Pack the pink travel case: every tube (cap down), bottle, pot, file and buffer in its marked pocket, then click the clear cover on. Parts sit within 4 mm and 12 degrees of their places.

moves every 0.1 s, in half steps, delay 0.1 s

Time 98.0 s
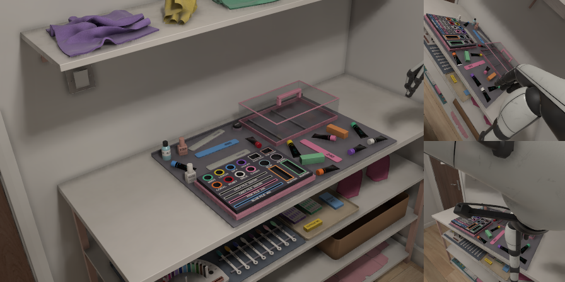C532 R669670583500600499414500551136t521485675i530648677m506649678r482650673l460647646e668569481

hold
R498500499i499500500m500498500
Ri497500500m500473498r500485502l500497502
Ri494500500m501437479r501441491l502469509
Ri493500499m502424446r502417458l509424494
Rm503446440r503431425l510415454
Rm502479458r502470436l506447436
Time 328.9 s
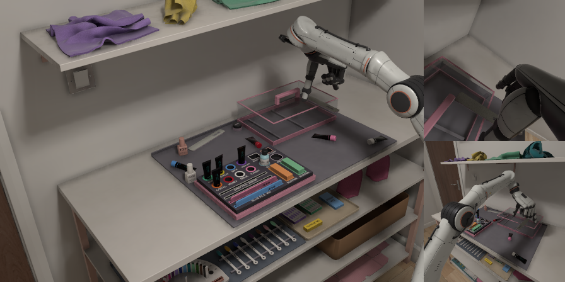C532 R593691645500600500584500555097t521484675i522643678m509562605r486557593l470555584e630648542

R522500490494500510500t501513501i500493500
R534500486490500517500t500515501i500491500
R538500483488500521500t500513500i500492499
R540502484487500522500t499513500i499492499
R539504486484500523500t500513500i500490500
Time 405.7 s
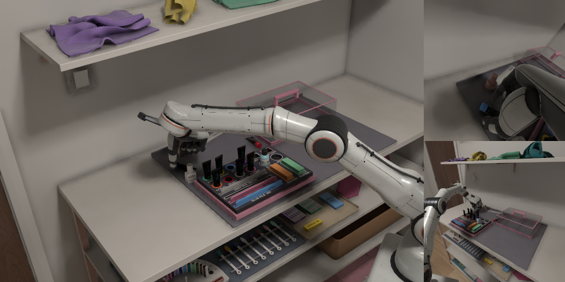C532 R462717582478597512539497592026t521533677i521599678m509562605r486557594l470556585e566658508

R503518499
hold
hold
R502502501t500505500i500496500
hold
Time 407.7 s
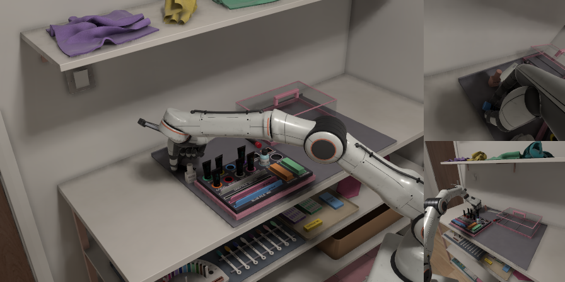C532 R461721582477597512539498592003t522548677i523584678m509562602r486557591l470556582e565659509

R534454513t501512496i502487495m500500495r500500496l501501496
R564454525t500507498i501492497r500500496
R585456533499502502500t501509498i501491498m500500496r500501496l500501497
R593464535t501511497i501489497m500500496r500501496l500501497
R595468536t501513496i502487496m500500496r500501496l500501497
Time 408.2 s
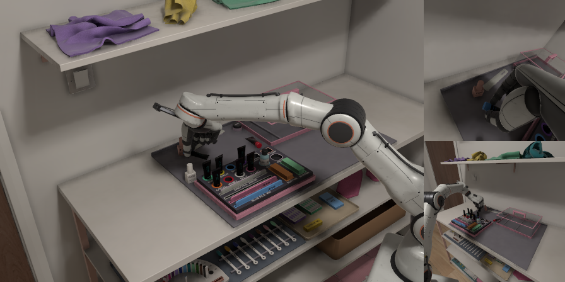C532 R475711587477596512539498592004t522548677i522584678m509562595r486558585l470557577e576647509

R595468536501502498500t502515496i503485495m500500496r499501496l500501497
R593468535t502517495i503483494m500501496l500501497
R595468536t502519494i503481493r499502498l500501498
R596468535m500502498
R594468534498504499500r500502499
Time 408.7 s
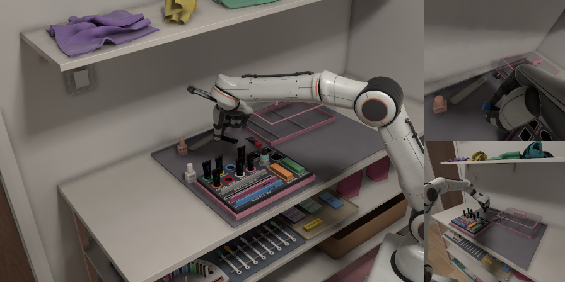C532 R501703597477596513540498592004t522548676i522583678m510563590r486560580l469559572e595632507

R595468536
R595468536501504498500
R594472538501504498500
R592476541501508498500
R590482548501512498500
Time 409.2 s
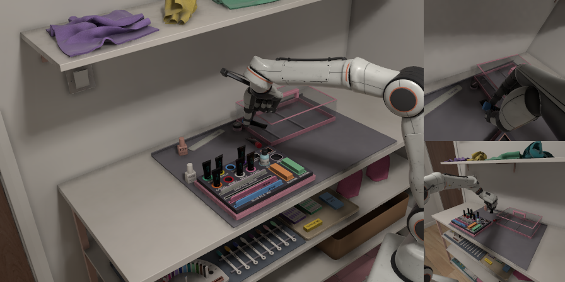C532 R526695607477596513543498590004t522548676i522583678m510564589r486561580l469559572e611625504

R587486550501514498500
R579498548499516497500
R565510539499514497500
R539522524501508498500
R515526509
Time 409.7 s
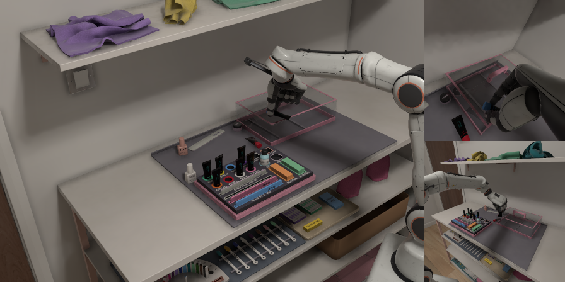C532 R547695619479597515553498585004t522548676i522583678m510564589r486561580l469559572e617623504

R503518502
Rt502513496i502487496
Rt501507498i501492498
R499498497500502500500
hold
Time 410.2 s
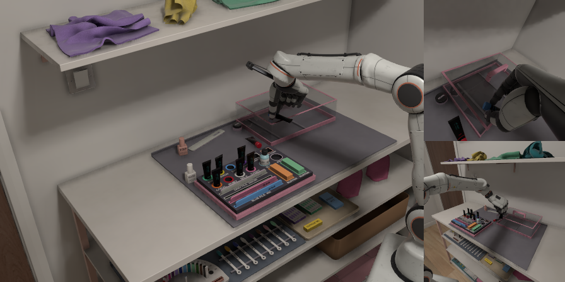C532 R548698620479597516554498584005t522548676i522584678m510564589r486561580l469559572e617623505

hold
hold
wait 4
Rt501504499i501496499
Rt501500500i500499500
R501498498t500499500i500501500
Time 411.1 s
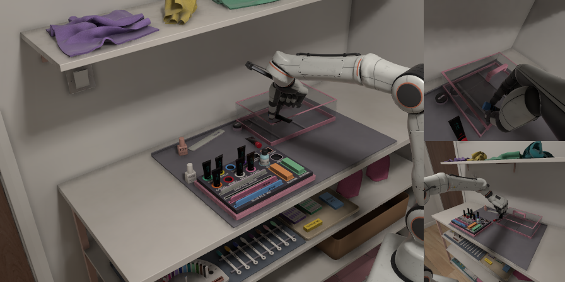C532 R548698620480597516554498584006t523548676i522584678m510564589r486561580l469559572e617624505

Rt500498500i500502500
Rt499498500i499503500
Rt499497500i499504500m500500501r500500501l500500501
Rt499492500i499509500m499501505r500497504l500499502
Rm499498509r500497509l501497507
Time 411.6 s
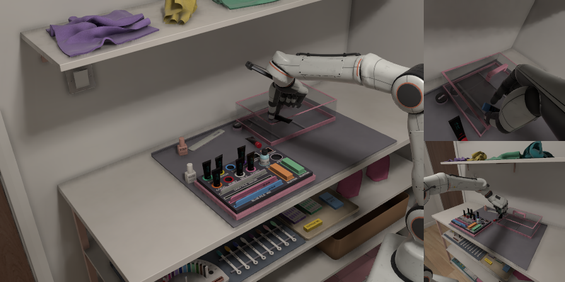C532 R547698620480597516554498584011t522544677i522588678m510564590r486560580l469559573e617624505

Rm499497511r500500506l501498504
Rt500499500m500498508r500499504l501498507
Rm500500503r500500503l501499506
Ri500499499m500500503l501499506
Rm500500503r500500503
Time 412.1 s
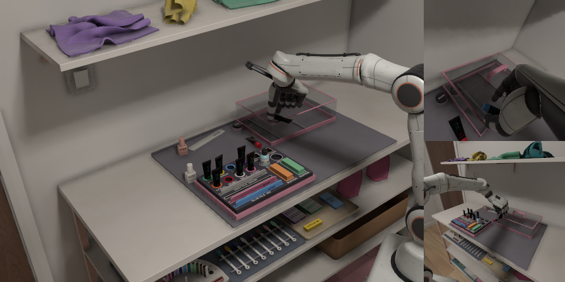C532 R548698620480597516554498584019t521538677i521596679m509562601r486558589l470556583e617624505

Rm500500503r500500503
R505484496m500500502
R511456493496504502500r500499502
R536450480486514508500
R569472462470528515500
